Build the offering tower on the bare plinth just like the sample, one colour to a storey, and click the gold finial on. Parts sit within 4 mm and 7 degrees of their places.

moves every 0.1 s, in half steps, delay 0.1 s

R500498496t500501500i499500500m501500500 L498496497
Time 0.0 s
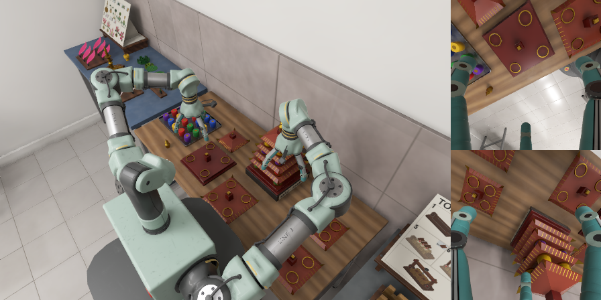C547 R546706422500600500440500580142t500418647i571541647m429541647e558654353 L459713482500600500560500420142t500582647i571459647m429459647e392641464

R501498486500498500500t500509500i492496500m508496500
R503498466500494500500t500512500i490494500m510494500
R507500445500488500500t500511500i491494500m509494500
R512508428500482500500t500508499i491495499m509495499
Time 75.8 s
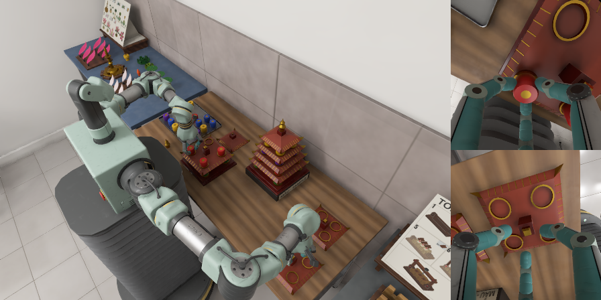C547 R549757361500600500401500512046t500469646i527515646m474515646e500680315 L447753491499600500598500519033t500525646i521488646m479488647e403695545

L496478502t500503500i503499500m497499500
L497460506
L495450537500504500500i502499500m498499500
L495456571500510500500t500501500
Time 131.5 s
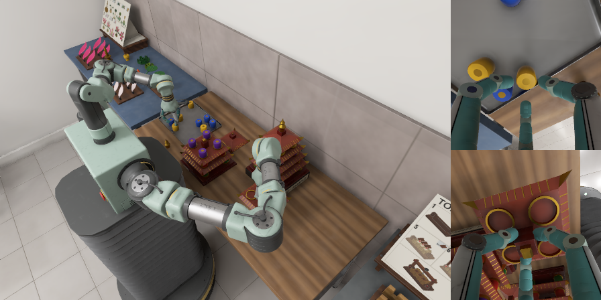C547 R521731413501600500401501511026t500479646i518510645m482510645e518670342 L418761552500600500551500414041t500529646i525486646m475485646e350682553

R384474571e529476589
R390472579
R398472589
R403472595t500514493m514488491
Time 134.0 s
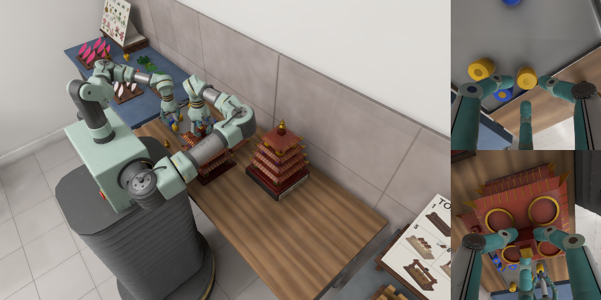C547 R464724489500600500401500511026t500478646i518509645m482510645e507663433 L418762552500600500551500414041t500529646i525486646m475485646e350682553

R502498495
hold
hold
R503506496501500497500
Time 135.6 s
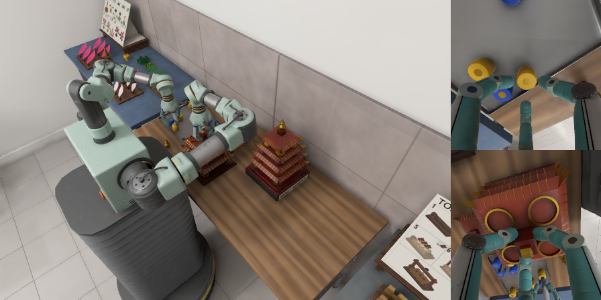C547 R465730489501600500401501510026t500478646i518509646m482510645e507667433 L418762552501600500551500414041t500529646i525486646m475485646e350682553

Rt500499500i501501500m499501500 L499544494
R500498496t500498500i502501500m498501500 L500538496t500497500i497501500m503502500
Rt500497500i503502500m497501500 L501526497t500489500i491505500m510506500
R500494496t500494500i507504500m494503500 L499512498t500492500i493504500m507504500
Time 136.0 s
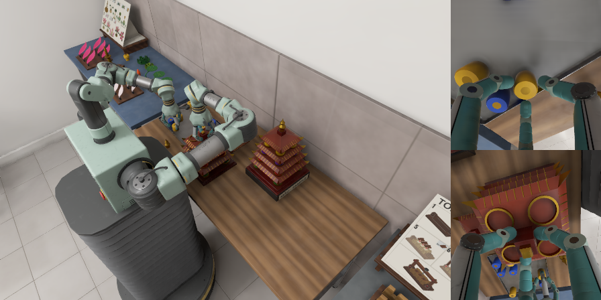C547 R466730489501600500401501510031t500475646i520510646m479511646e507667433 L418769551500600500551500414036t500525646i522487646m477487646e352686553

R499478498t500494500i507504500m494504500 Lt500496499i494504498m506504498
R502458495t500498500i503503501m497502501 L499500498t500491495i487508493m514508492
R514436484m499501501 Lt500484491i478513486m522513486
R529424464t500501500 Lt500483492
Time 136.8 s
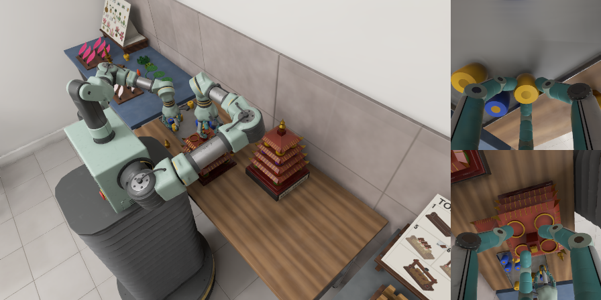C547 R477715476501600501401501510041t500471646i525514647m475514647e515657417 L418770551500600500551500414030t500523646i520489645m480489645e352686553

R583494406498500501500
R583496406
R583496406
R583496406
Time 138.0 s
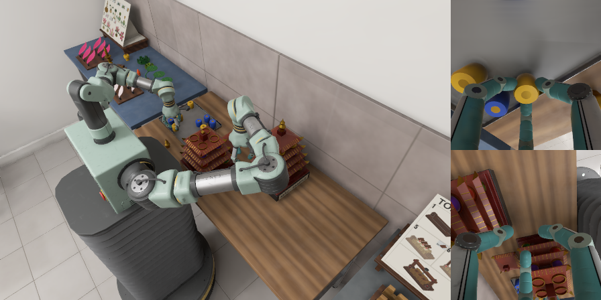C547 R507717443500600500401500510041t500471646i525514647m475514647e524659375 L418770551500600500551500414030t500523646i520489645m480489645e352686553

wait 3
R496498497
hold
hold
R499498498
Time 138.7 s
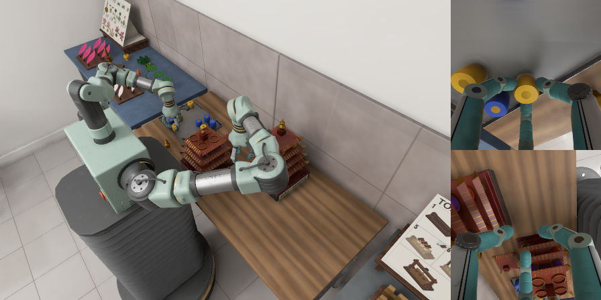C547 R507717444500600499401500510041t500471646i525514647m475514647e524659375 L418770551500600500551500414030t500523646i520489645m480489645e352686553

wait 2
L499478498
L500454496
L505424488
L511406474500502500500
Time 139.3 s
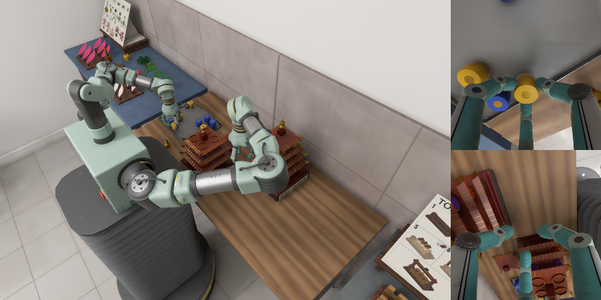C547 R507717444500600499401500510041t500471646i525514647m475514647e524659375 L418764551501600500551500414030t500523646i520489645m480489646e350683553

L526400452500506500500
L540404431500508500500
L551416414501510502500
L556424406501510502500
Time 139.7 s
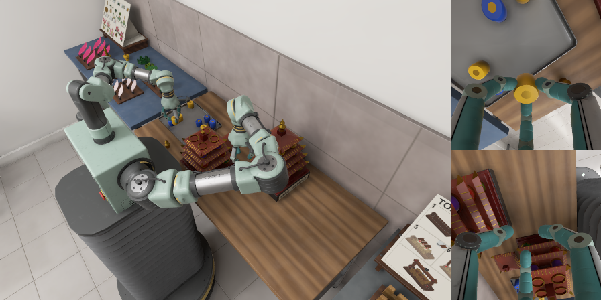C547 R507717444500600499401500510041t500471646i525514647m475514647e524659375 L424747541501600500548500412030t500523646i520489645m480489645e356677554

L556430402498512501500
L556430402498512501500
L556432402500510500500
L558432401500510500500
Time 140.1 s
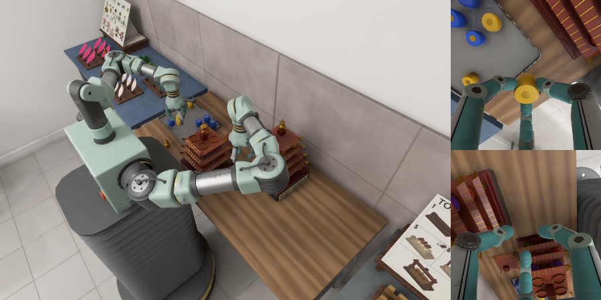C547 R507717444500600499401500510041t500471646i525514647m475514647e524659375 L435735524500600500541500409030t500523646i520489645m480489645e371671554

L558432401500510500500
L556432402498512501500
L557432404500510500500
L556432402500510500500
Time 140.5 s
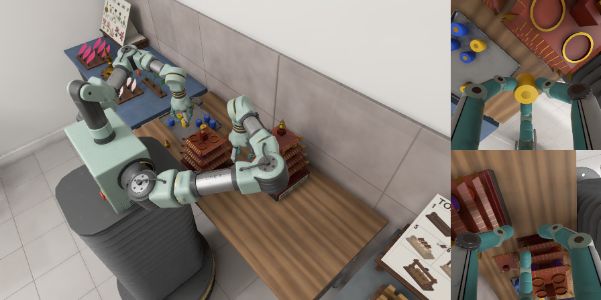C547 R507717443500600499401500510041t500471646i525514647m475514647e524659375 L445724507500600501535501406030t500523646i520489645m480489645e390664550

L556432402499510498500
L556436402497512499500
L560452400499512498500
L559474398500510500500
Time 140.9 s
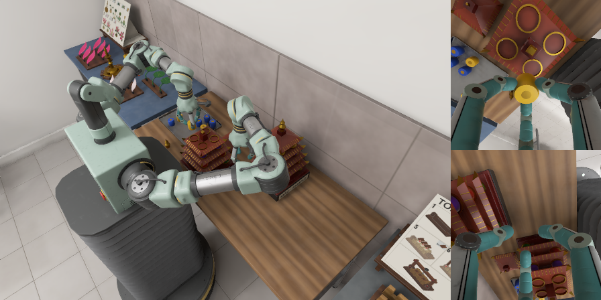C547 R507717443500600499401500510041t500471646i525514647m475514647e524659375 L456713489500600500529500404030t500523646i520489645m480489645e409656541

L548518415500510500500
L532554442500508500500
L516566471499508498500
L505554488
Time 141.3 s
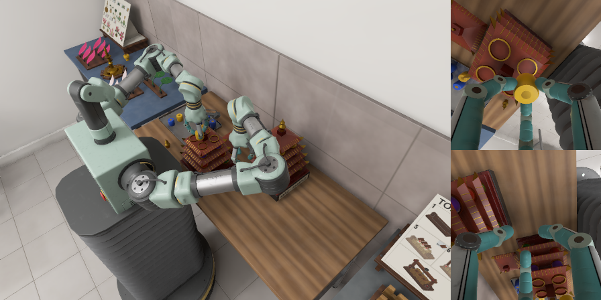C547 R507717443500600500401500510041t500471646i525514647m475514647e524659375 L464719477500600501524501403030t500523646i520489645m480489645e422659533

L498530496
L496512500
hold
hold
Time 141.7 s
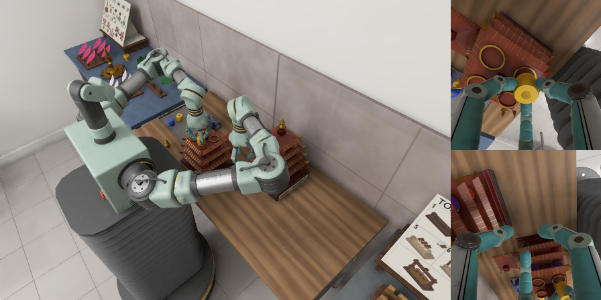C547 R507717443500600500401500510041t500471646i525514647m475514647e524659375 L464723477501600500523500403030t500523646i520489645m480489645e423662533

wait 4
L496498500
hold
hold
L497508504
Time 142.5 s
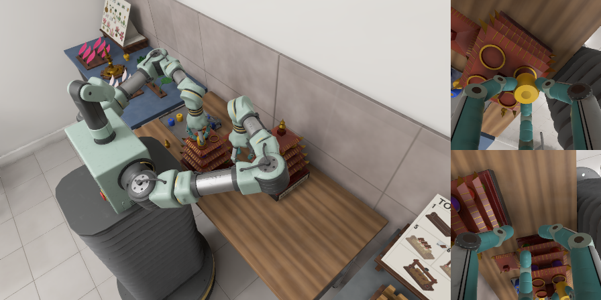C547 R507717443500600500401500510041t500471646i525514647m475514647e524659375 L464724477501600500523500403030t500523646i520489645m480489645e422662534

L498516505
L497522504
L498518501
L497516499
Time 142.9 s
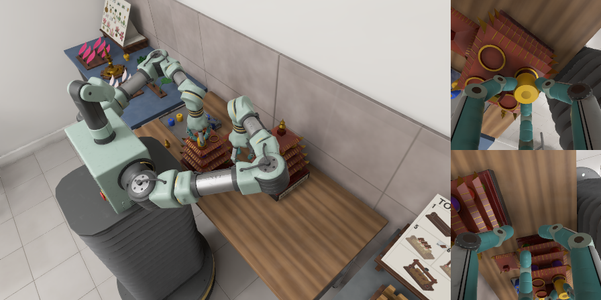C547 R507717443500600500401500510041t500471646i525514647m475514647e524659375 L464727478501600500523500403030t500523646i520489645m480489645e422664534

L497514499
hold
hold
Lt500483492i480510489m521511489
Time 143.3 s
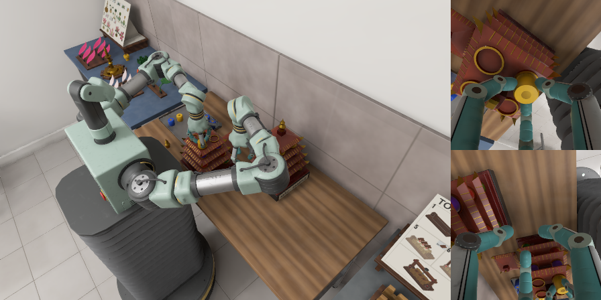C547 R507717443500600500401500510041t500471646i525514647m475514647e524659375 L464729477501600500523500403030t500523646i520489645m480489645e423666534

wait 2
L496498502t500491496i489506495m511506495
Lt500501500i500501500m500501500
L496496502t500502500i501500500m499500500
L497494499t500503500i502499500m498499500
L497478499
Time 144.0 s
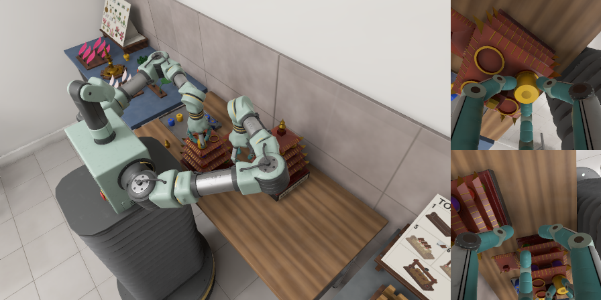C547 R507717443500600500401500510041t500471646i525514647m475514647e524659375 L464729478501600500523500403034t500526646i522488646m478488646e422665534

L495458503
L487438523
L476434549i501499500m499499500
L463462579t500501501i502498501m498498501
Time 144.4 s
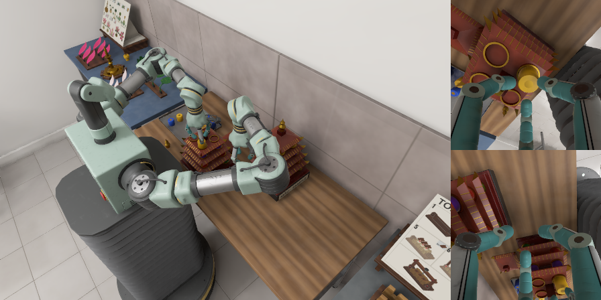C547 R507717443500600500401500510041t500471646i525514647m475514647e524659375 L462720481501600500523500403036t500527646i522488645m477488646e418659536

L452498601t500502501
L447532612499500503500i502498501
L449544611
L449550609
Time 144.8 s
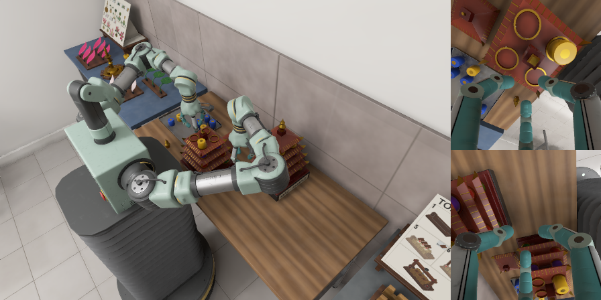C547 R507717443500600500401500510041t500471646i525514647m475514647e524659375 L454723500500600500523500403040t500528646i524486646m475486647e401661546

L449550609i501500500
L449552609
L449550609
L449550609
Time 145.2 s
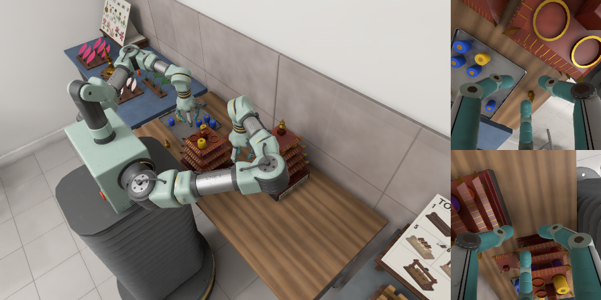C547 R507717443500600500401500510041t500471646i525514647m475514647e524659375 L445732519500600500523500403041t500528646i525486646m475486647e383666552

L449550609
L449552609
L451550608
L450550606
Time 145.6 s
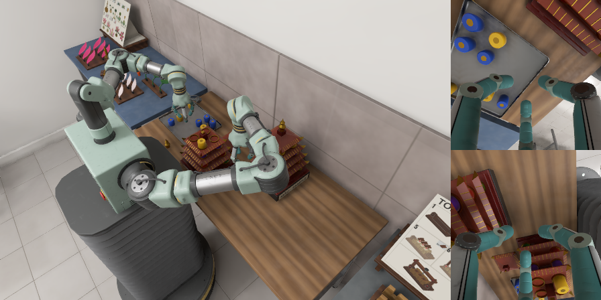C547 R507717443500600500401500510041t500471646i525514647m475514647e524659375 L436742539500600499523499403041t500528646i525486646m475486647e369672554

L450550606
L451552608
L450552606
L454552600
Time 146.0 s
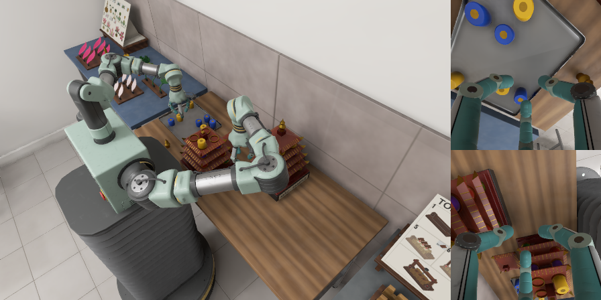C547 R507717444500600500401500510041t500471646i525514647m475514647e524659375 L428751558500600499523499403041t500528646i525486646m475486647e359676554

L459550585500502500500
L470544563
L481536537
L491520516
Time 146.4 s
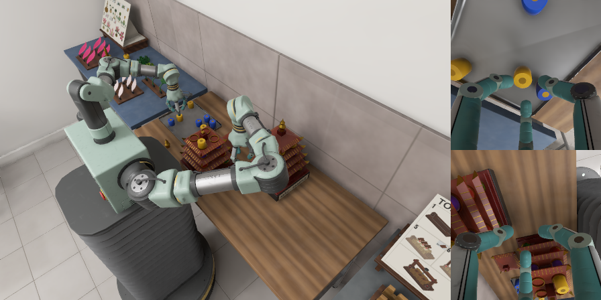C547 R507717444500600499401500510041t500471646i525514647m475514647e524659375 L422760571500600499522499402041t500528646i525486646m475486647e357680554

hold
L499498498
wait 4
L502496495
hold
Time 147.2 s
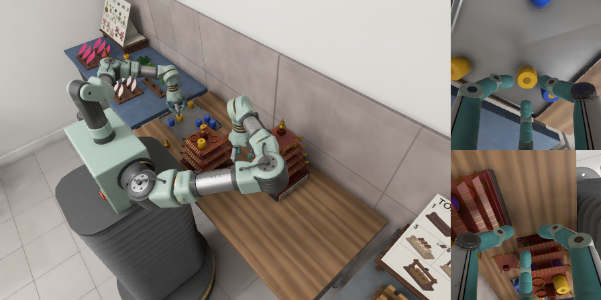C547 R507717444500600499401500510041t500471646i525514647m475514647e524659375 L421761572500600499522499402041t500528646i525486646m475486647e357681554

L502496495
hold
hold
hold
L498516496
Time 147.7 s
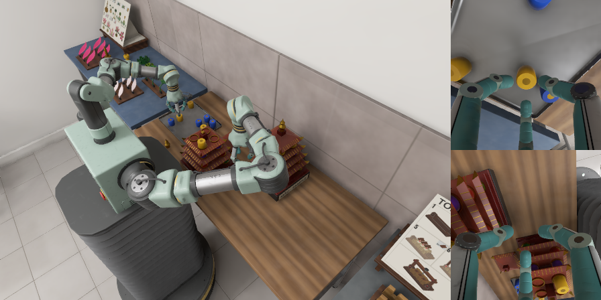C547 R507717444500600499401500510041t500471646i525514647m475514647e524659375 L422761571500600499522499402041t500528646i525486646m475486647e357681554

L498532496
L498544496
L501540497t500496500i497502500m504502500
L501528497t500489500i490505500m509505500
